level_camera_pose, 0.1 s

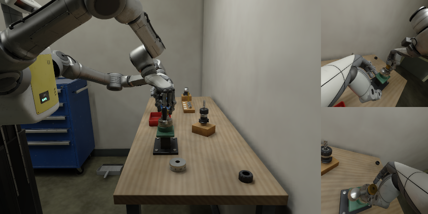R 10 247 815, 0 100 1, 76 1 -65, 23, tips 14 24 134, 16 78 136, 7 48 76, -11 44 68. L -18 222 998, -40 57 -71, -87 0 49, 45, tips 14 -20 134, 25 -81 135, 6 -81 135, -11 -43 71. Camera 413, -1 28 96, 100 3 0
R503562454500600501576501435023t500500500i500500500m500500500r500500500 L496556500460557429413500549045t500500500i500500500m500500500r500500500

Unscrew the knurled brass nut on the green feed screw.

R502562454500600500536500407023i500499500m500500502r500499502 Lr500500501
